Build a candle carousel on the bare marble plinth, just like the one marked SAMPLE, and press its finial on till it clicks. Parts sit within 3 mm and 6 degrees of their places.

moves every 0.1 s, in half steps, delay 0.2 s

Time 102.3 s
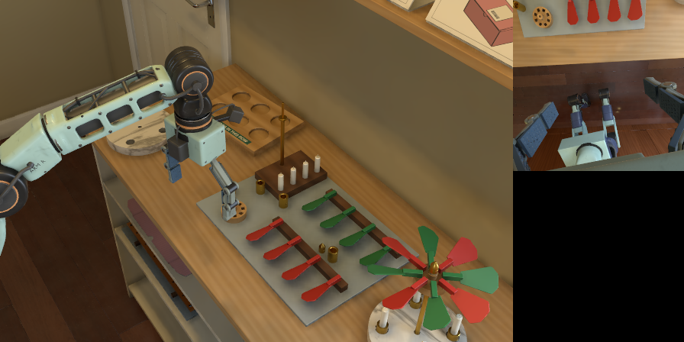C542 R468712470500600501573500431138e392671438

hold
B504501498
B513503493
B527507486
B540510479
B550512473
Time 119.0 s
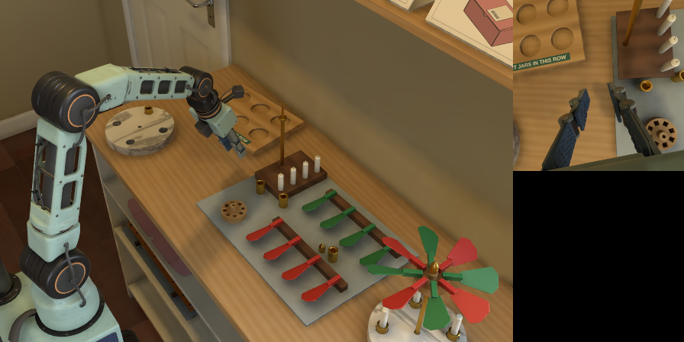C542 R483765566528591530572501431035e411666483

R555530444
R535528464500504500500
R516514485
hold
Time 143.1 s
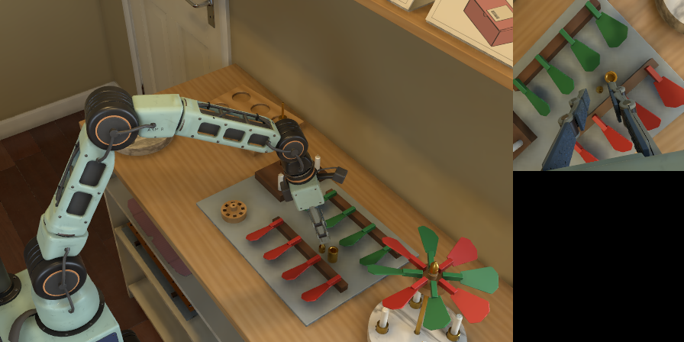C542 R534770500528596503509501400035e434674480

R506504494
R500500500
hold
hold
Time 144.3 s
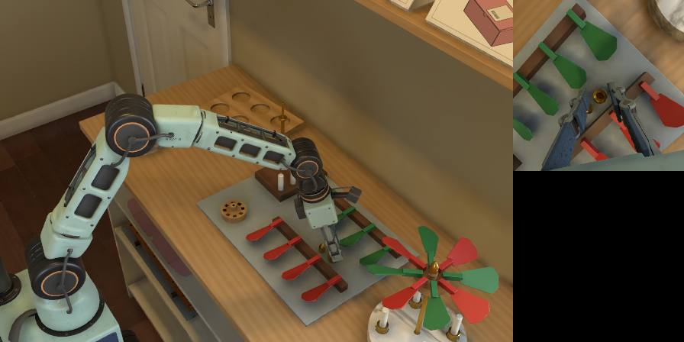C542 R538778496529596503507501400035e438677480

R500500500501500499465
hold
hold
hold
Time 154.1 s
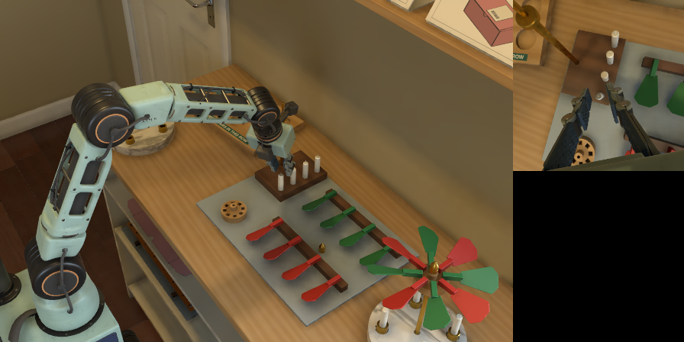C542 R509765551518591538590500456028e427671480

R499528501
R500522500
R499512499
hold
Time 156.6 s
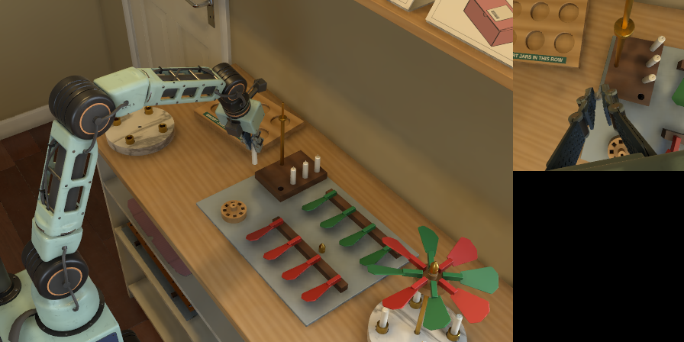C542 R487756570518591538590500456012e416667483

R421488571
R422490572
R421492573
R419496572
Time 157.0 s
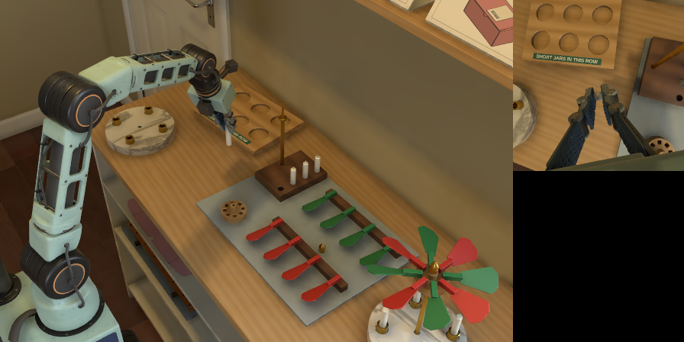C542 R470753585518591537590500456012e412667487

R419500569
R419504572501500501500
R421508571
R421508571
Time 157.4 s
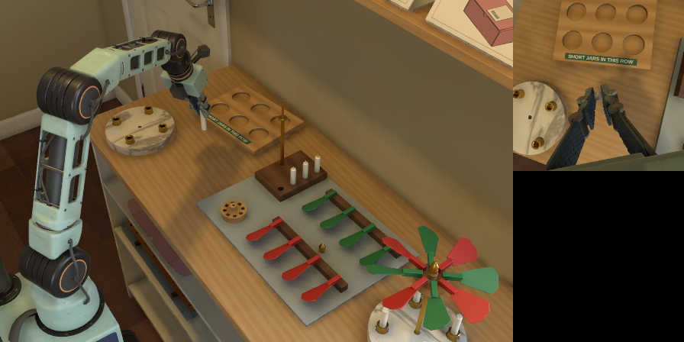C542 R450753603518591537590501456012e409669495

R421506571
R418506571
R418508571
R421510568
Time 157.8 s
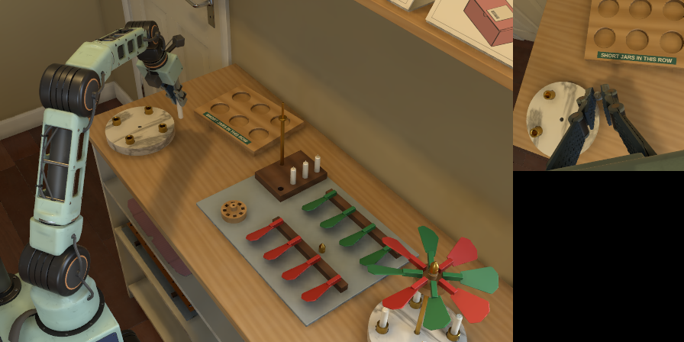C542 R432755618517591537590501456012e406674506

R422514569
R428518564
R444520551
R463520533
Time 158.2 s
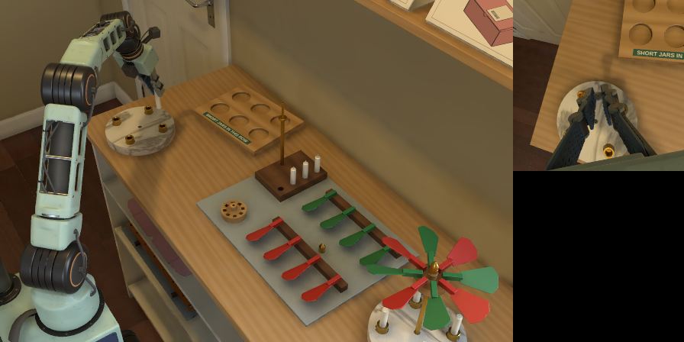C542 R417758631517591537590501456012e401681518

R484510515
hold
R500500500
hold
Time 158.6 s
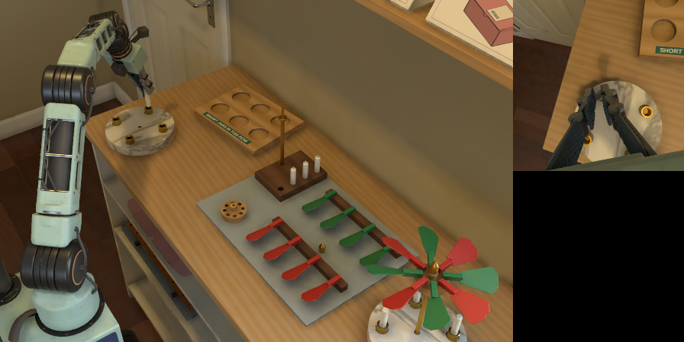C542 R412760635517591538590501456012e399684522

hold
R500504500
R500510500499500501500
R497512500
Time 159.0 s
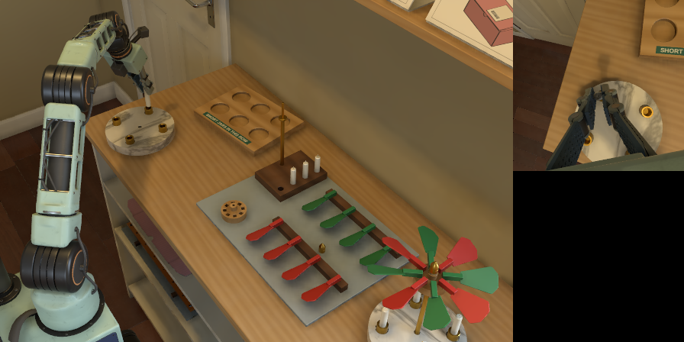C542 R412761635517591538590501456012e399684522

R497512500
R497510500
R500512500
R500512500
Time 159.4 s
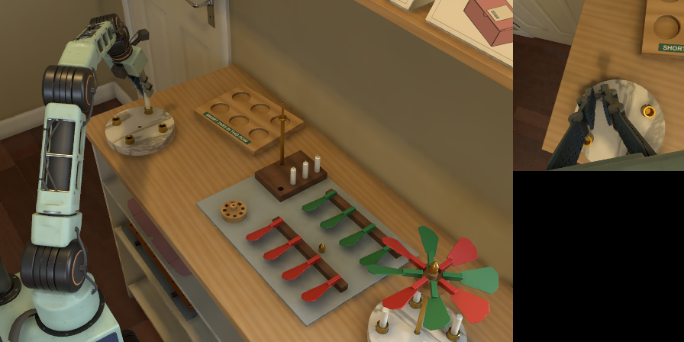C542 R412763635517591537590502456012e399685523

R500512500
R500510500
R500512500
R500510500
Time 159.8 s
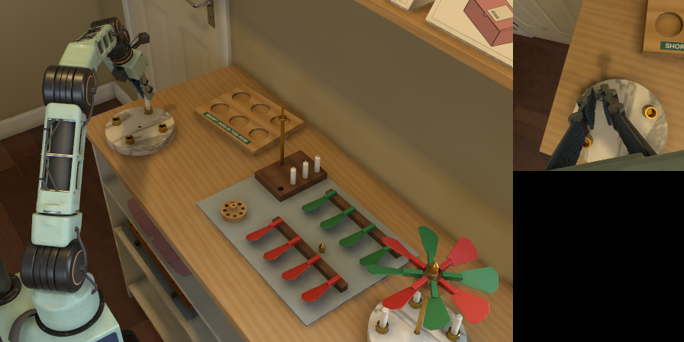C542 R412766635517591537590502456012e399685523

R500506500
hold
hold
R500504500497500500515
hold
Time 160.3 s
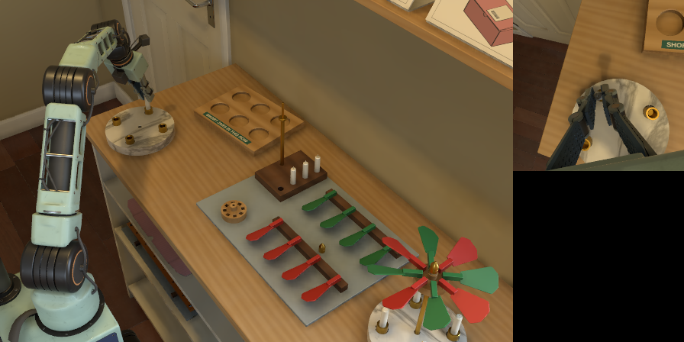C542 R412767635517591537590502456012e399685523

R500504500500500500500
hold
hold
hold
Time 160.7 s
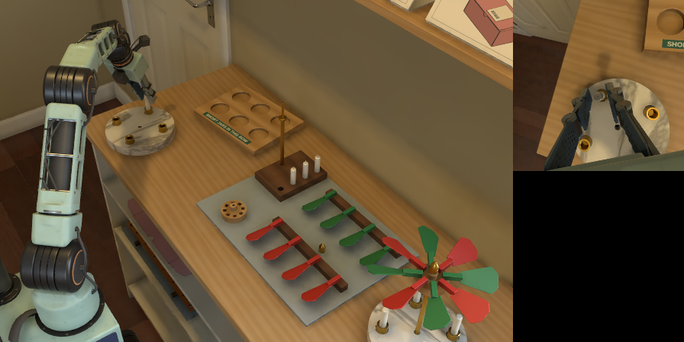C542 R412767635517591537590501456027e399686523

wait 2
R500482500
R500466500
R501460499
R507468493
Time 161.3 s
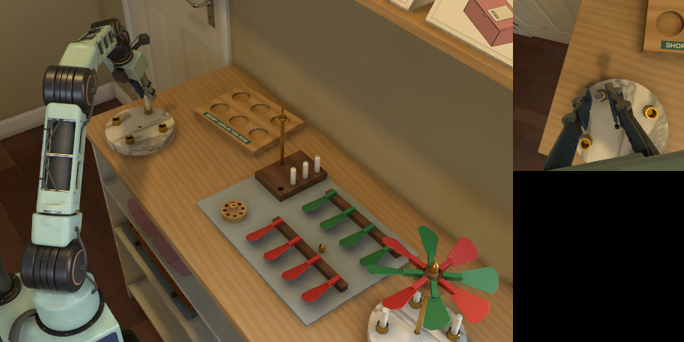C542 R412764635517591537590501456027e399685523

R526472481
R545474463499500501500
R565476446
R578480436497500500500
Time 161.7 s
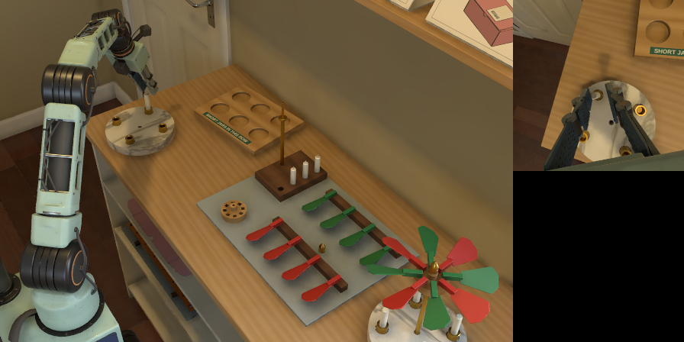C542 R419756630516592537590502456027e401682518

R585482430496500501500
R585484427
R583486428496500501500
R585488429
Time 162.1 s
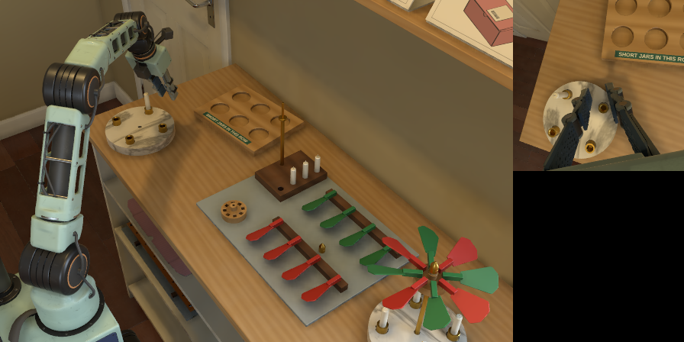C542 R437753614516592535590502456027e407674506

R588490430496502501500
R588492430496502501500
R586494431496500501500
R585496432496500501500
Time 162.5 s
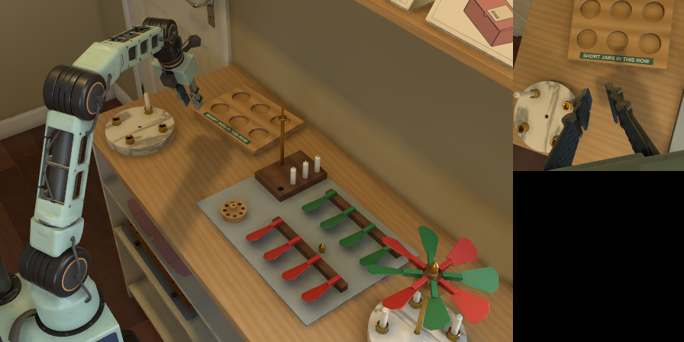C542 R454751601515593533590501456027e411671497

R586498431496500501500
R588500432496500501500
R590504432
R588510435496500501500
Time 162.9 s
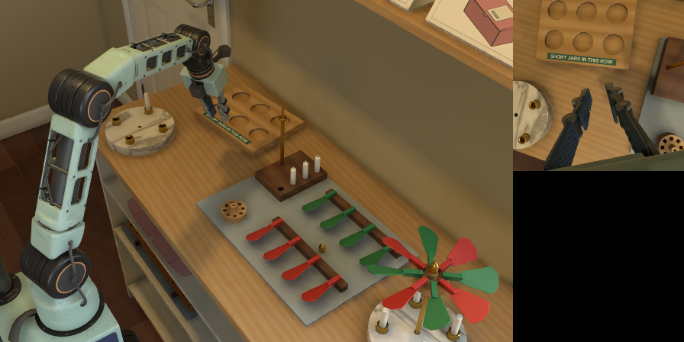C542 R473750586514594531590501456027e416670491

R590514435
R592516440497500500500
R593518441497500500500
R592520442496500501500
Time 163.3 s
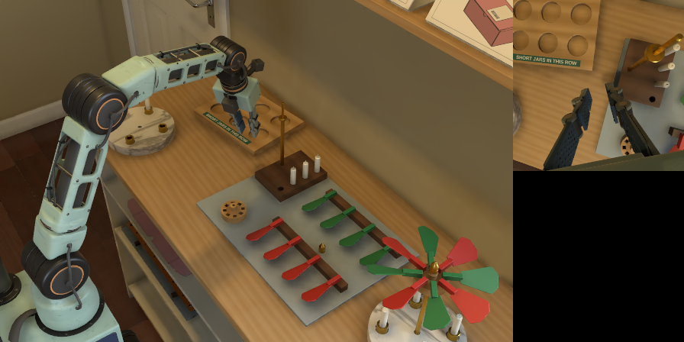C542 R493753572513595529590501456027e424672489

R589526445
R580534451
R560536462499502499500
R539532474
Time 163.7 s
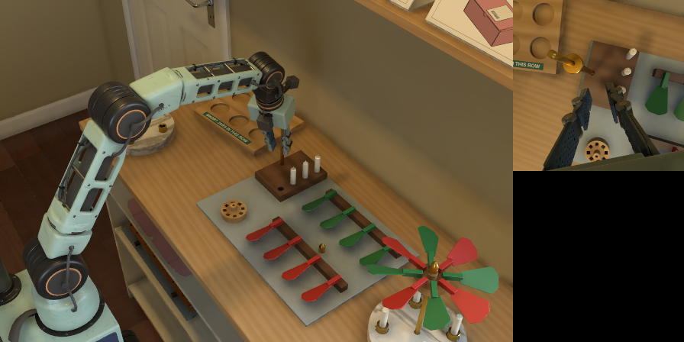C542 R512758560512595528590501456027e435677488

R517518489
hold
hold
hold
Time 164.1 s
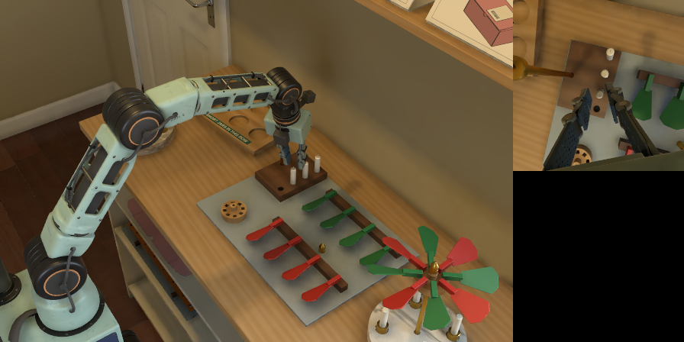C542 R517763557513595527590501456027e438679488

R500512500
R499524501
R499532501
R499532501
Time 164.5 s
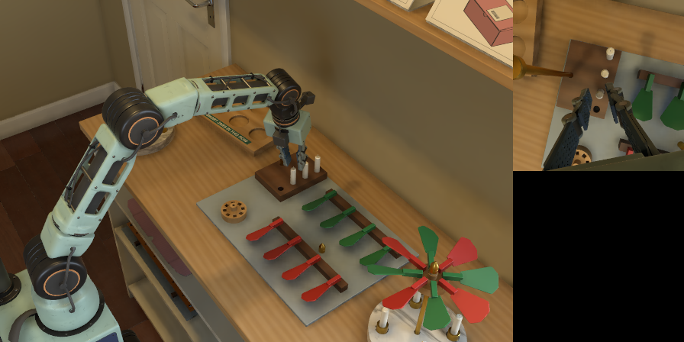C542 R517765557513595527590500456027e438679489

R499528501
R500520500
R499512499
hold
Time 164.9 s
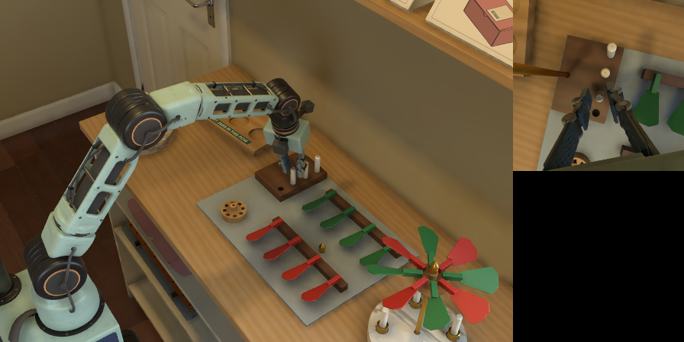C542 R517771557513595527590500456027e439680489

hold
R501498501500500500472
hold
R500500500
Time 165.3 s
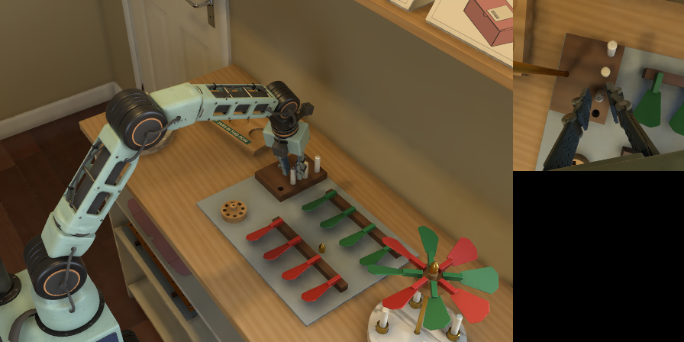C542 R517772557513595527590500456025e439680489

hold
hold
hold
hold
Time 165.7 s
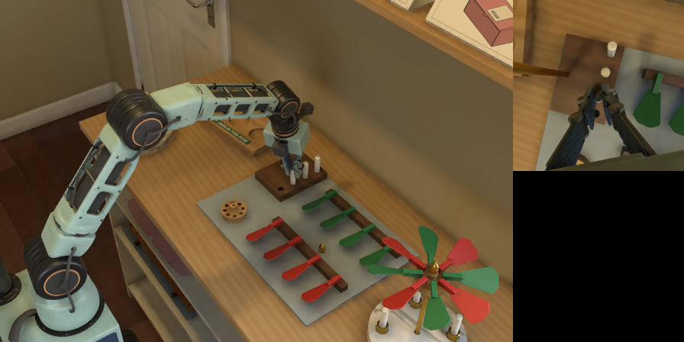C542 R517772557513595527590500456012e439680489

hold
R500484500
R500466500
R496456501
R490454507
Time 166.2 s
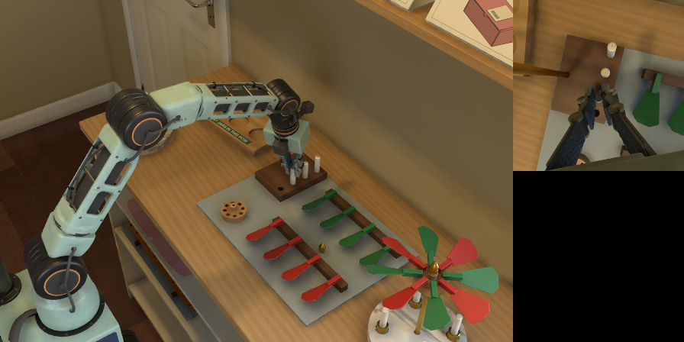C542 R517768557513595527590500456012e439679489

R469448519
R443446533
R426454544
R414464552
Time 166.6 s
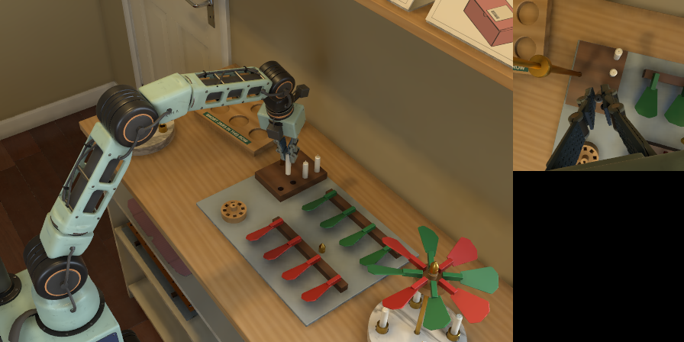C542 R508756563513595527590500456012e433676488

R408476555
R408484555
R407490559
R408494558
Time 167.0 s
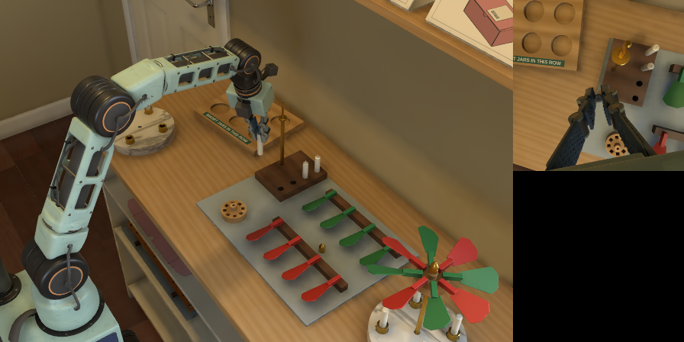C542 R488751574513595527590500456012e423672490

R408498558
R408502558
R410506559
R410508559
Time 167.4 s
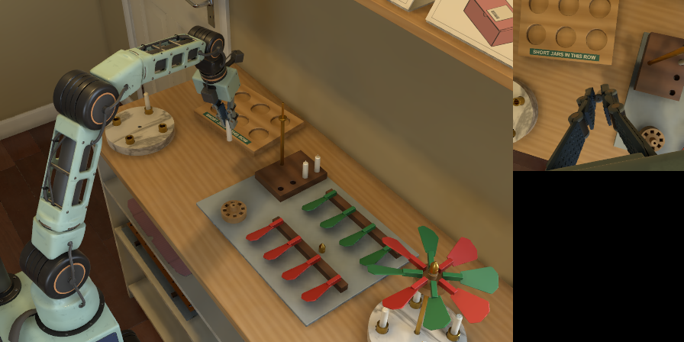C542 R468751587513596527590500456012e416670493

R408510560
R408512560
R408516560
R410518559
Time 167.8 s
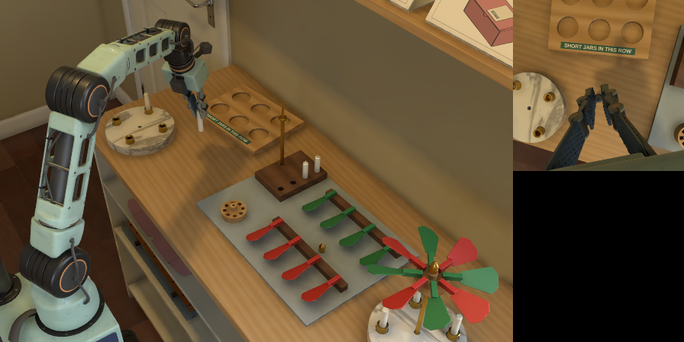C542 R450753598513596526590500456012e411671498

R411524558
R418526554
R436528543
R458522526
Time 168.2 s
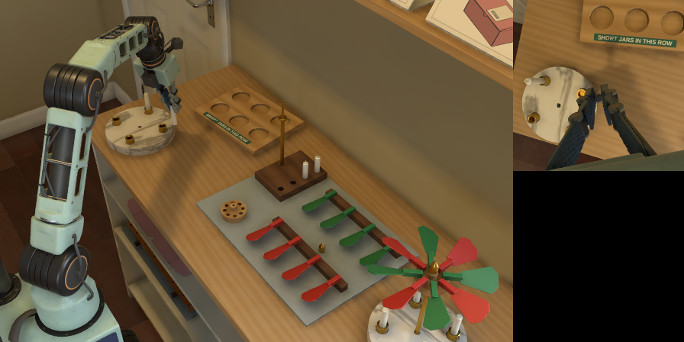C542 R429759612513596526590500456012e407675507

R480514511
R494506503
hold
hold
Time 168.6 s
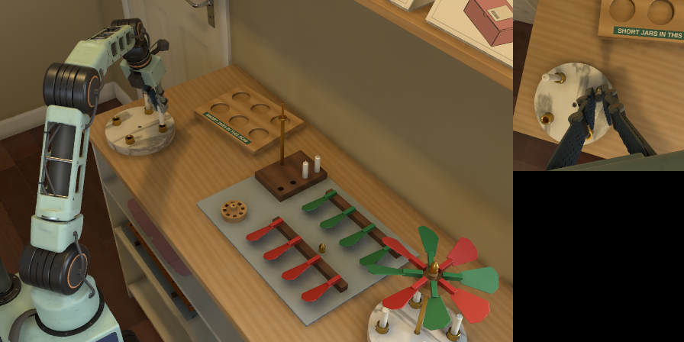C542 R425761614512596527590501456012e405676510

R500502500499500501500
R500506500
R500510500
R500510500
R500512500
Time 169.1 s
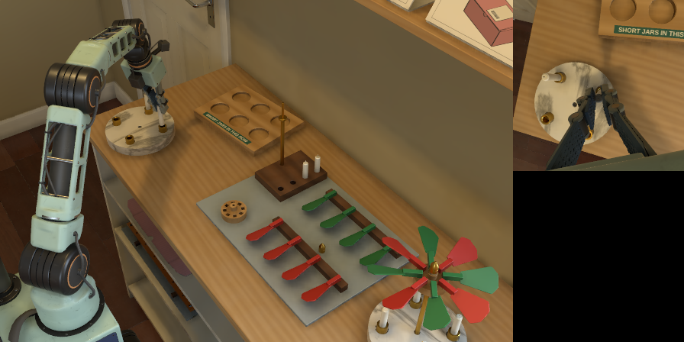C542 R425762614512596526590501456012e406677511

R500512500
R499512499
R500510500
R500510500e494502506
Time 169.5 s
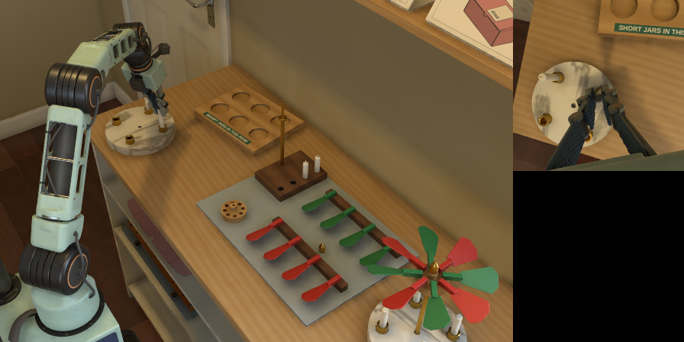C542 R425765614512596526590501456012e406677511

R500512500
R497510500
R499506499
hold
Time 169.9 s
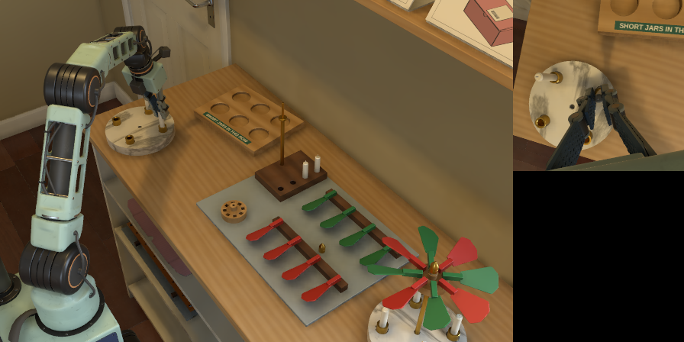C542 R425767614512596526590501456012e405677512

hold
R500502500499500501515
hold
hold
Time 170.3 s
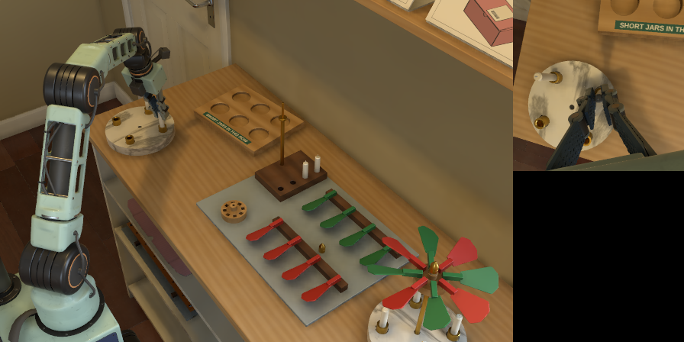C542 R425767614512596526590501456013e405677512

hold
hold
hold
hold
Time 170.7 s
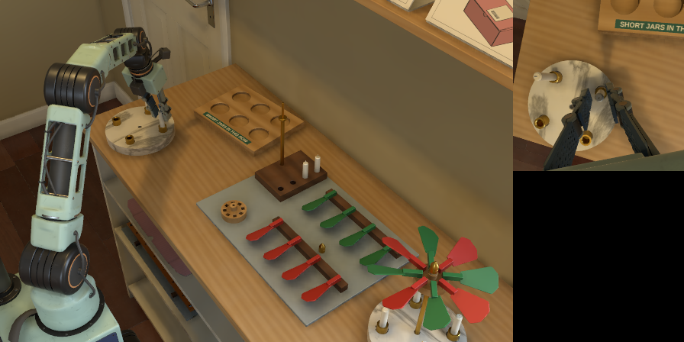C542 R425767614512596526590501456027e405678512

R500484500
R500466500
R503456497
R510454493
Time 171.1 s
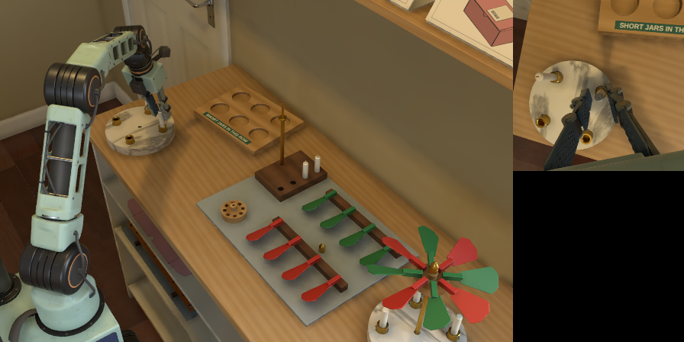C542 R425763614512596526590501456027e405677511

R532454478
R553454463501500499500
R572460448504500499500
R583466439
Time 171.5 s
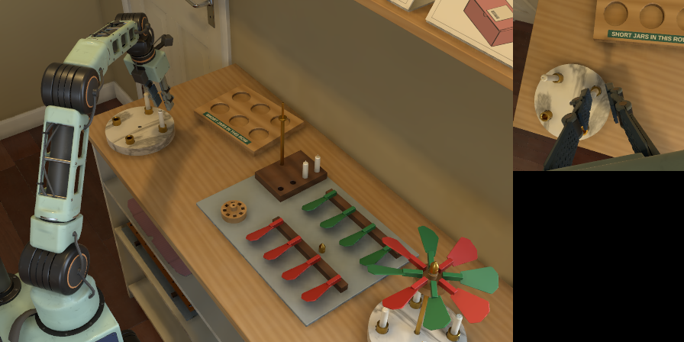C542 R431754610512596526590501456027e406674506

R589478437501500499500
R589486439501500499500
R593492438501500499500
R596494435503500497500
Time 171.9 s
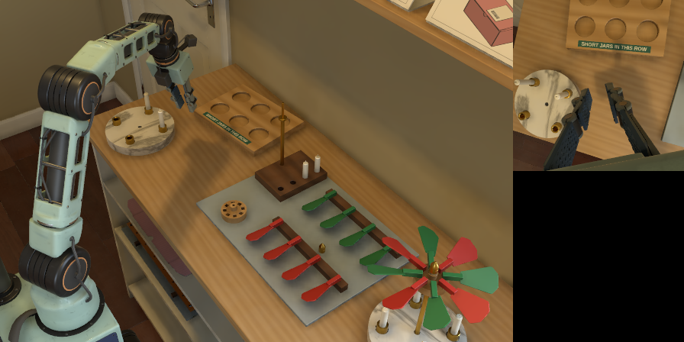C542 R453748595513595529590501456027e409670495

R592500440503500497500
R593500438503500497500
R595502440503500497500
R596502438503500497500
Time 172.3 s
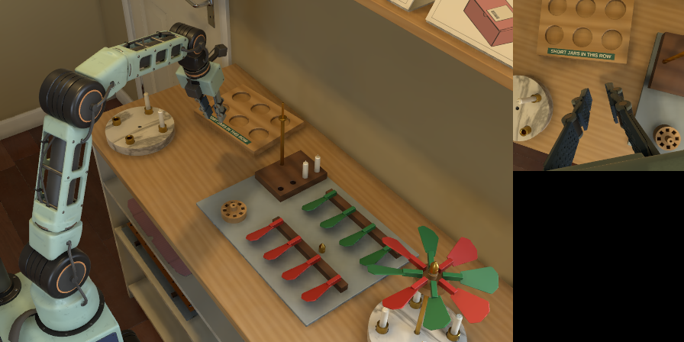C542 R471748583514594532590501456027e413668489

R594504442504500499500
R596508444
R599510447503502497500
R597512451
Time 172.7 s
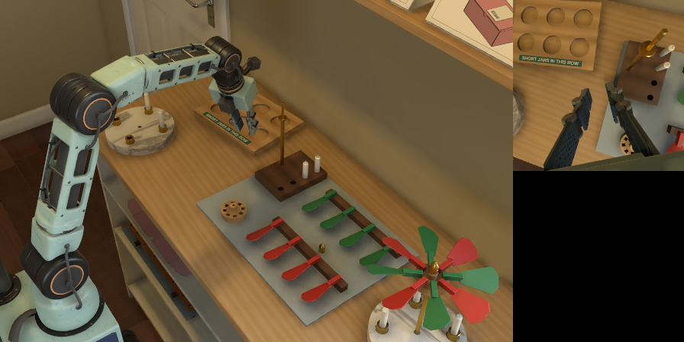C542 R495749569515593534590501456027e420669486

R597518459503500497500
R592526472
R582536490503500497500
R568544504
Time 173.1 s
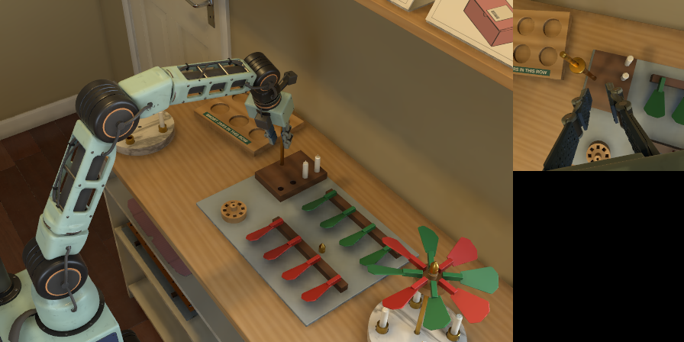C542 R513753561516592536590501456027e431674486

R547544508
R530538505
R514522500
hold
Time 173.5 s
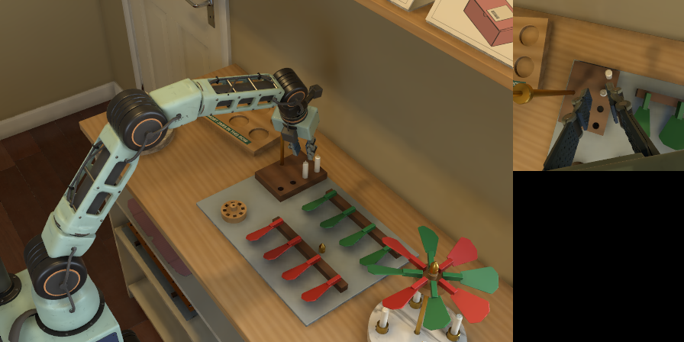C542 R525762562517591537590501456027e441681489

hold
hold
R499512501501500499500
R499524501
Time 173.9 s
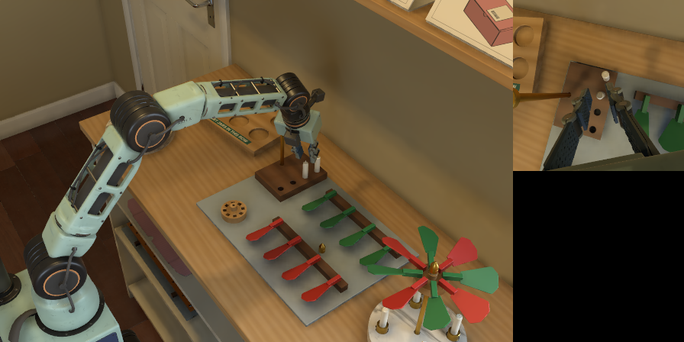C542 R525763562518591537590500456027e441681489

R500532500
R500532500
R497528500
R499518501
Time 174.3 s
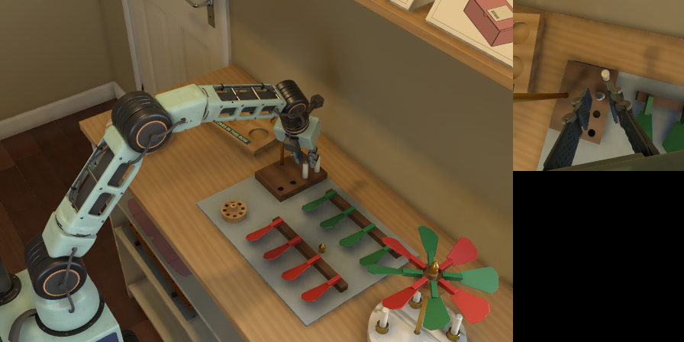C542 R525770562518591537590500456027e442682489

R500510500
hold
hold
R500500500500500500472
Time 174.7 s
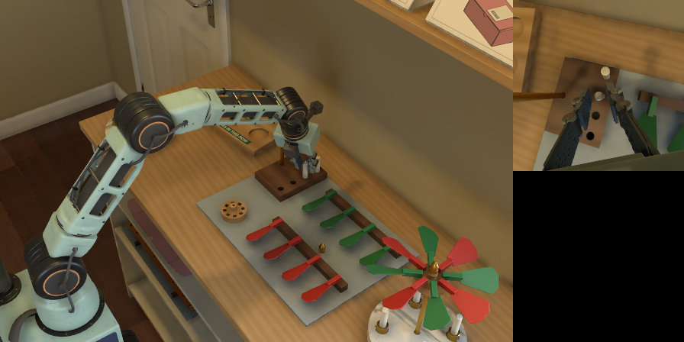C542 R525771562518591538590500456027e442682489

hold
hold
hold
hold
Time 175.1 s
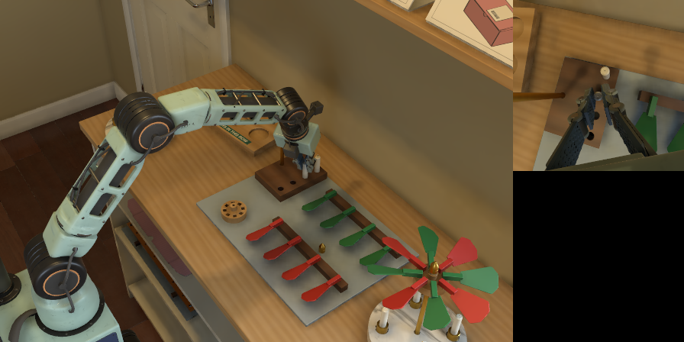C542 R525772562518591538590500456013e442682489

hold
hold
hold
R500484500
R500466500
